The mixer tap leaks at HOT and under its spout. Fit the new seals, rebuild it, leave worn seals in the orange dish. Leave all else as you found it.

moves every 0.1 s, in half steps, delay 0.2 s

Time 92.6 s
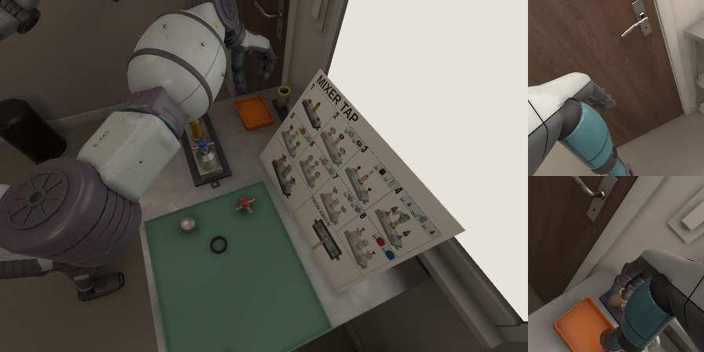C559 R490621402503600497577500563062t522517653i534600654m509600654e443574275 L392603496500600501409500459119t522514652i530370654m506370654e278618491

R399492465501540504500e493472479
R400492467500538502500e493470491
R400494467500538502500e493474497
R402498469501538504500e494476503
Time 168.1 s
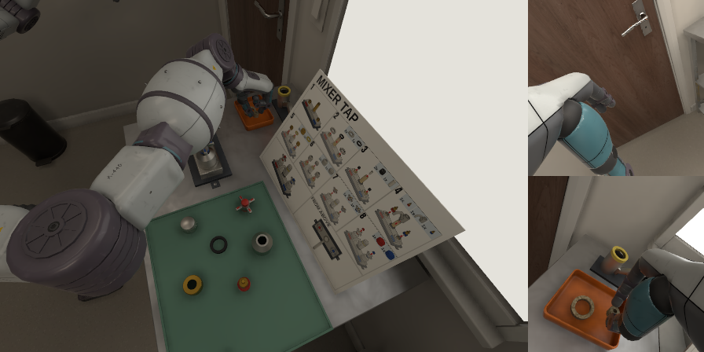C559 R497643393500600500593499537004t522541653i524576655m509555583e444584270 L392603496500600501409500459119t522514652i530370654m506370654e278618491

R500512500e500496500
Re500498502
hold
hold
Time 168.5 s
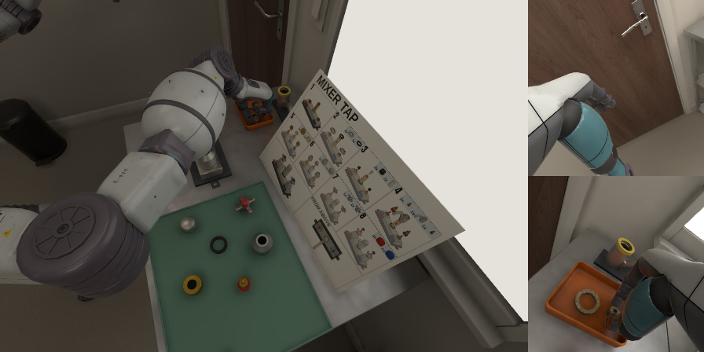C559 R497649393500600500593500537004t522541653i524576655m509555583e445586270 L392604496500600501409500459119t522514652i530370654m506370654e278619491

Rt500504499m500500501
Rt500502500i500498500
Rt500499500i500501500m500500499
Rm500500499
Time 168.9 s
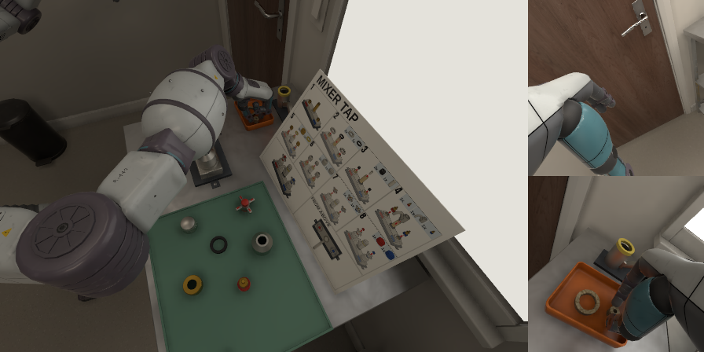C559 R498649393501600500593499537004t522541653i524576655m509555583e445586270 L392603496500600501409500458119t522514652i530370654m506370654e278618491

Rt500499500
Rt500499500i500501500
Rt500498500i499502500
Rt500494500i499505500m500500501
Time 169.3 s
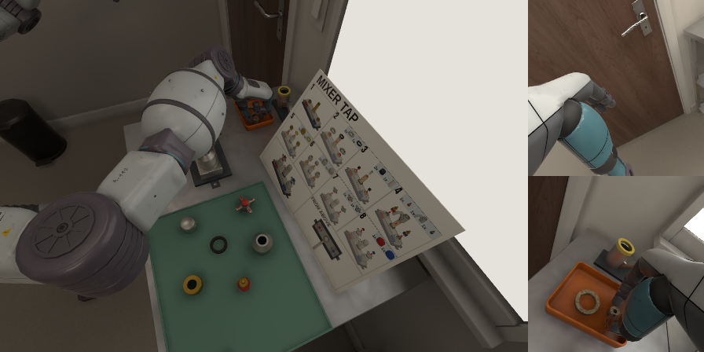C559 R498649393501600500593499537006t521539653i524577655m509555583e445586270 L392603496500600501409500458119t522514652i530370654m506370654e278618491

Ri499505500m500499504
Rm500498505
Rm500498505
Rm500499504
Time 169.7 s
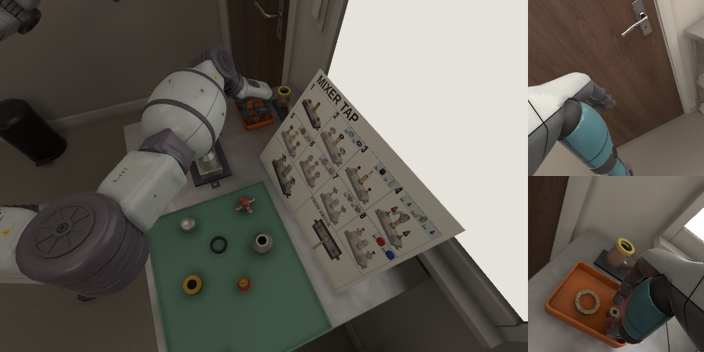C559 R498649393501600500593499537013t521534653i523582655m509554584e445586270 L392603496500600501409500458119t522514652i530370654m506370654e278618491

Rm500500503
R500490500m500501502
R500474500m500501502
R499448496m500501502
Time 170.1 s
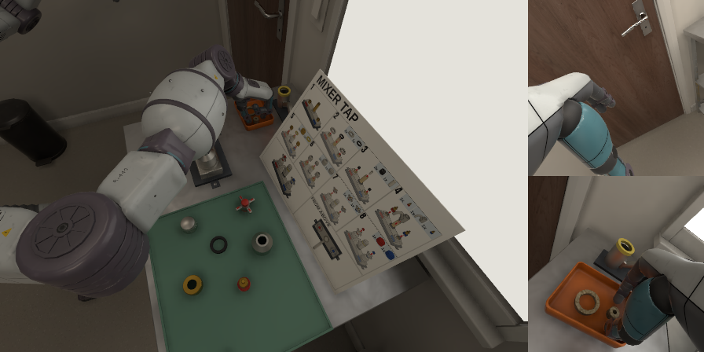C559 R498649393501600500593499537014t521533653i523583655m509552590e445586270 L392603496500600501409500458119t522514652i530370654m506370654e278618491

R498426490m500501502e495462491
R498422472 Le500498500
R496440448
R493472418e490490423
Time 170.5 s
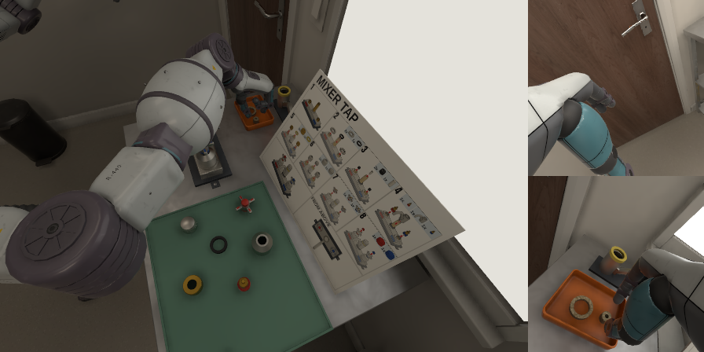C559 R498640392501600501593499537015t521533653i523583655m509553592e444582269 L392603496500600501409500459119t522514652i530370654m506370654e278618491

R496486397e482488400
R492496382
R491500378
R491502380
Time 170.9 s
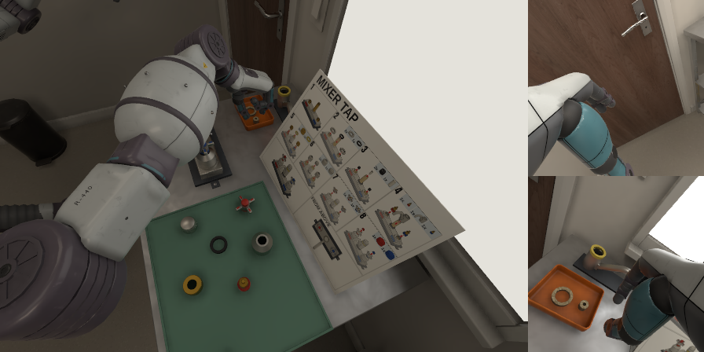C559 R497631378501600501593499537015t521533653i523583655m509554593e442578255 L392603496500600501409500459119t522514652i530370654m506370654e278618491

R494502382e463510390
R491502380e457506395
R491500380e451508394
R491498380500500500500e448510399
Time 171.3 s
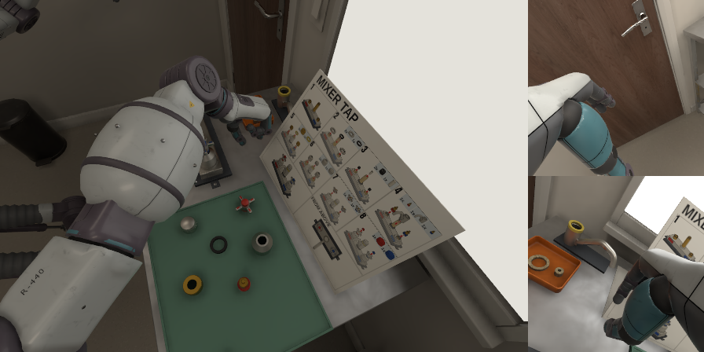C559 R495631351501600501593499537015t521533653i523583655m509554593e433581226 L392603496500600501409500459119t522514652i530370654m506370654e278618491

R493500378e442514402
R493502380e439518406
R493502380e437520411
R491502380e432520414
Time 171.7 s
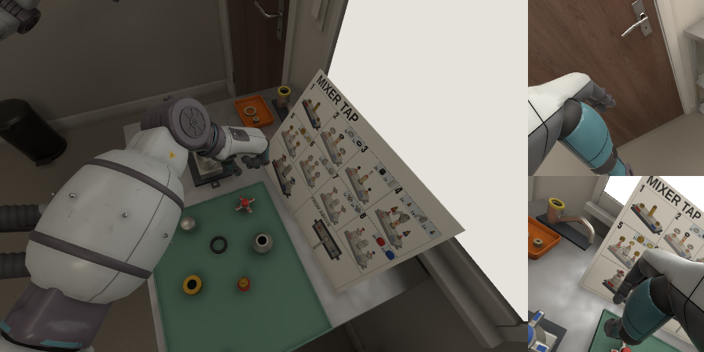C559 R493631329502600501593498537015t521533653i523583655m509554593e425583211 L392603496500600501409500459119t522514652i530370654m506370654e278618491

R491500380e428520418
R491498380500500500500e427520422
R493500380e424520429
R491500380e425520433
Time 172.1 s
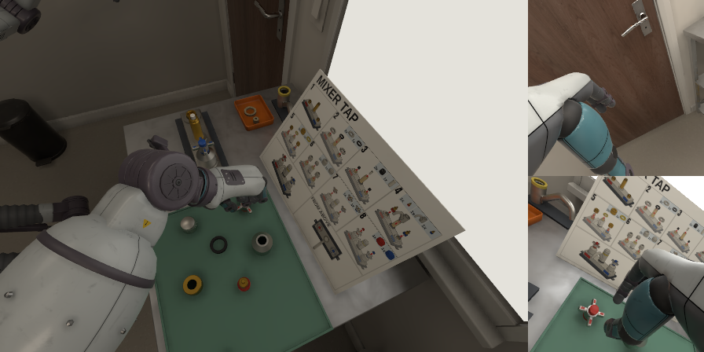C559 R492631305502600501593498537015t521533653i523583655m509554593e411587193 L392603496500600501409500459119t522514652i530370654m506370654e278618491

R492500382e422520439
R491502380
R493502380
R491506380500500500500
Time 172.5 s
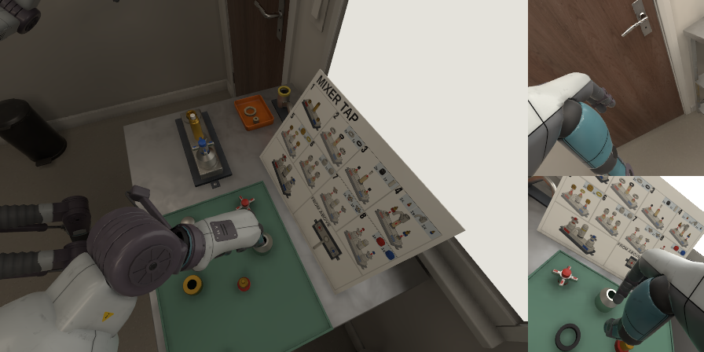C559 R490631280502600501593498538015t521533653i523583655m509554593e395591179 L392603496500600501409500459119t522514652i530370654m506370654e278618491

R492510382
R494520382
R494528384e430524468 Le500502500
R493532394
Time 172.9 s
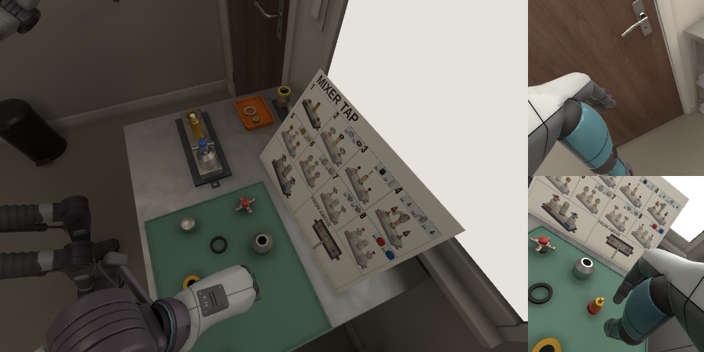C559 R488633253502600502593497538015t521533653i523583655m509554593e375596167 L392603496500600501409500459119t522514652i530370654m506370654e278618491

R493530406500500498500
R495524428
R496516450
R498508476
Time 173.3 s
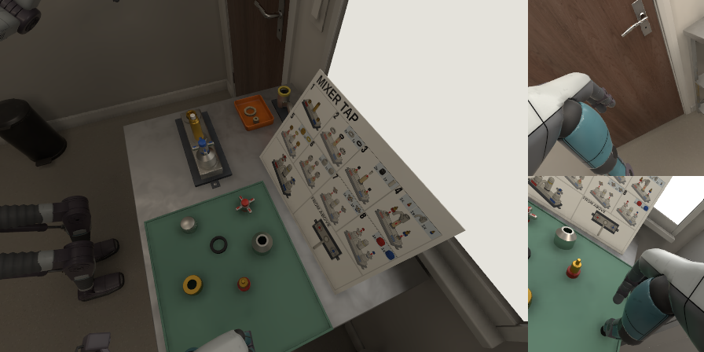C559 R487638234502600502593497538015t521533653i523583655m509554593e365599164 L392603496500600501409500458119t522514652i530370654m506370654e278618491

hold
hold
hold
R499506508
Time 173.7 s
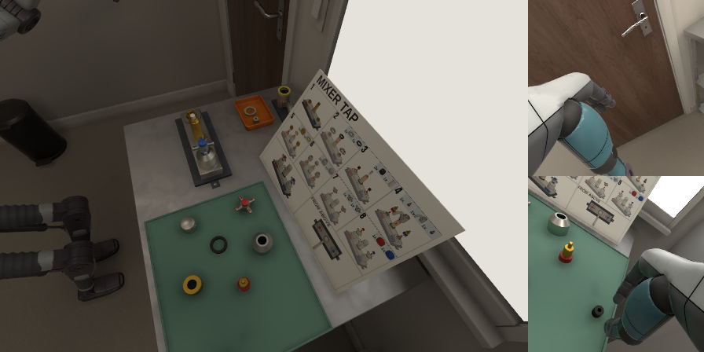C559 R486640228503600501592497538015t521533653i523583655m509554593e361600162 L392603496500600501409500458119t522514652i530370654m506370654e278618491

R499514516
R497526523498500502500
R498534525
R499532516
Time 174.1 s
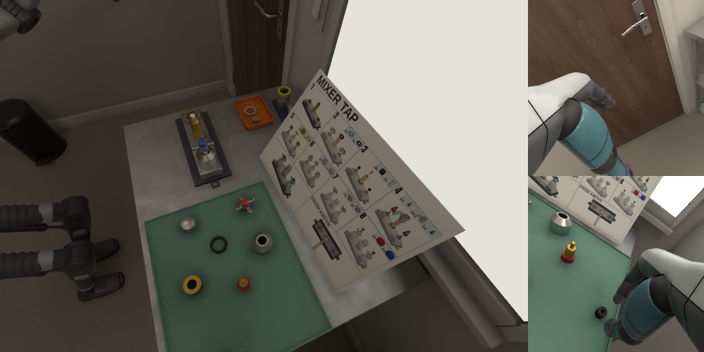C559 R486642230503600501593497538015t521533653i523583655m509554593e362600162 L392603496500600501409500458119t522514652i530370654m506370654e278618491

R499522506
R498510500
hold
R500500500
